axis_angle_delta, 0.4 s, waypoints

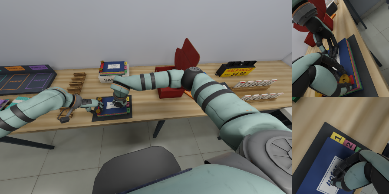R 462 64 52, 33 71 -62, -27 -56 -78, 4, tips 13 31 105, 18 48 105, 3 47 105. L 433 159 50, 0 0 -100, -25 97 0, 16, tips 15 -25 104, 20 -54 105, 3 -52 105. Base. Camera 136 -19 546, 54 -17 -82, -25 -97 4

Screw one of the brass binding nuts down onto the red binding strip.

right position: 0.1 0.0 -0.9; rotation: 0.43 -0.82 -0.37 0.4; gripper: 1.8; thumb: 0.0 0.0 -0.1; index: 0.0 0.1 0.0; middle: -0.1 2.8 0.5
left position: 0.1 0.0 -0.1; rotation: -0.02 0.02 -1.00 4.1; gripper: 0.0; thumb: -0.5 -2.7 -1.2; index: -0.3 1.7 -0.7; middle: 0.1 0.8 -0.4
base: 0.0 0.0 0.0
